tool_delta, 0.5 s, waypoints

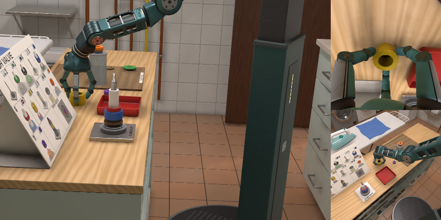R -281 589 1841, 0 100 0, 89 0 -46, 50, tips 0 -33 152, 29 17 152, -29 17 152. Base. Camera 618, 1 32 95, 100 -4 0

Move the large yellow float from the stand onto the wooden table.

R500500500500500500526t500487500i512507500m488507500 B500500500
